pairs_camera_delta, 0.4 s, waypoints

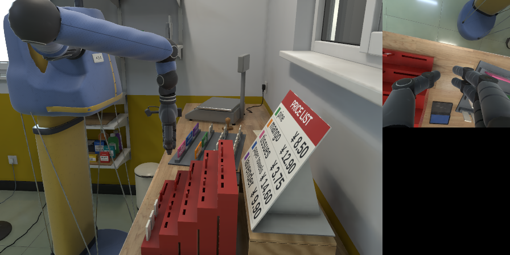R -84 73 1219, 0 93 36, -5 -36 93, 26, tips 0 -25 176, 15 23 178, -15 24 178. Base. Camera 586, -1 -95 -30

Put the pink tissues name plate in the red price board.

position x=+10 y=-23 z=+63 rotation rx=+0.1 ry=-24.2 rz=-7.7 thumb thumb_x=+0 thumb_y=+0 thumb_z=+0 index index_x=+0 index_y=-1 index_z=+0 middle middle_x=+0 middle_y=+0 middle_z=+0 | base forward=+0 left=+0 turn_left=+0.0
